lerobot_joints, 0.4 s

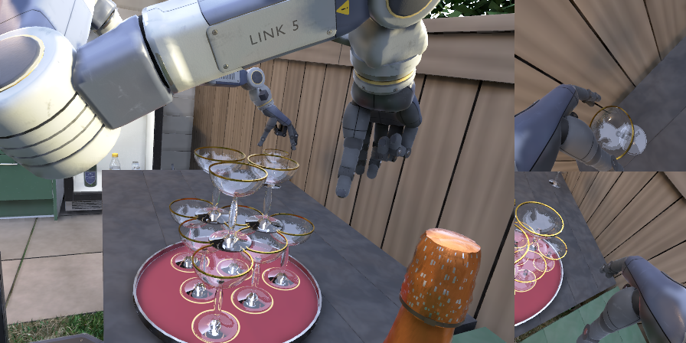R joints 83 60 -56 83 82 -91 -48, 441 -449 1015, 0 0 -100, 80 61 0, 96, tips 15 -12 123, 24 106 124, 6 106 125, -10 40 66, -22 39 59. L joints 18 55 -17 38 30 -57 -26, 707 275 873, -1 0 -100, -97 25 1, 96, tips 15 12 123, 24 -106 124, 6 -106 125, -10 -41 66, -21 -39 59. Torso joints 625. Base. Camera 137 -791 1141, 41 86 -30, 91 -39 13
{"right_j1.pos": 82.6, "right_j2.pos": 60.2, "right_j3.pos": -56.1, "right_j4.pos": 83.1, "right_j5.pos": 82.1, "right_j6.pos": -91.0, "right_j7.pos": -47.8, "right_grip.pos": 100, "right_thumb_x.pos": 15.3, "right_thumb_y.pos": -12.0, "right_thumb_z.pos": 122.8, "right_index_x.pos": 23.9, "right_index_y.pos": 105.8, "right_index_z.pos": 124.3, "right_middle_x.pos": 6.5, "right_middle_y.pos": 105.8, "right_middle_z.pos": 125.4, "right_ring_x.pos": -9.5, "right_ring_y.pos": 39.9, "right_ring_z.pos": 66.2, "right_little_x.pos": -21.7, "right_little_y.pos": 39.4, "right_little_z.pos": 59.1, "left_j1.pos": 17.7, "left_j2.pos": 54.8, "left_j3.pos": -17.4, "left_j4.pos": 37.7, "left_j5.pos": 29.6, "left_j6.pos": -57.5, "left_j7.pos": -26.0, "left_grip.pos": 100, "left_thumb_x.pos": 14.9, "left_thumb_y.pos": 11.9, "left_thumb_z.pos": 123.1, "left_index_x.pos": 23.9, "left_index_y.pos": -106.1, "left_index_z.pos": 124.2, "left_middle_x.pos": 6.4, "left_middle_y.pos": -105.9, "left_middle_z.pos": 125.5, "left_ring_x.pos": -9.8, "left_ring_y.pos": -40.7, "left_ring_z.pos": 66.4, "left_little_x.pos": -20.9, "left_little_y.pos": -39.5, "left_little_z.pos": 59.2, "t1.pos": 625.0, "forward.pos": 0.0, "left.pos": 0.0, "turn_left.pos": 0.0}

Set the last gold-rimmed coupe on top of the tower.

{"right_j1.pos": 82.6, "right_j2.pos": 60.2, "right_j3.pos": -56.1, "right_j4.pos": 83.1, "right_j5.pos": 82.1, "right_j6.pos": -91.0, "right_j7.pos": -47.8, "right_grip.pos": 100, "right_thumb_x.pos": 15.4, "right_thumb_y.pos": -11.8, "right_thumb_z.pos": 122.8, "right_index_x.pos": 23.8, "right_index_y.pos": 106.0, "right_index_z.pos": 124.2, "right_middle_x.pos": 6.4, "right_middle_y.pos": 105.8, "right_middle_z.pos": 125.4, "right_ring_x.pos": -9.5, "right_ring_y.pos": 39.9, "right_ring_z.pos": 66.2, "right_little_x.pos": -21.3, "right_little_y.pos": 39.5, "right_little_z.pos": 58.4, "left_j1.pos": 17.7, "left_j2.pos": 55.3, "left_j3.pos": -17.2, "left_j4.pos": 36.6, "left_j5.pos": 29.7, "left_j6.pos": -56.5, "left_j7.pos": -26.5, "left_grip.pos": 100, "left_thumb_x.pos": 14.9, "left_thumb_y.pos": 11.9, "left_thumb_z.pos": 123.2, "left_index_x.pos": 23.8, "left_index_y.pos": -106.1, "left_index_z.pos": 124.3, "left_middle_x.pos": 6.3, "left_middle_y.pos": -106.1, "left_middle_z.pos": 125.4, "left_ring_x.pos": -9.8, "left_ring_y.pos": -40.7, "left_ring_z.pos": 66.5, "left_little_x.pos": -20.7, "left_little_y.pos": -39.5, "left_little_z.pos": 59.3, "t1.pos": 625.0, "forward.pos": -0.2, "left.pos": 0.0, "turn_left.pos": 0.0}
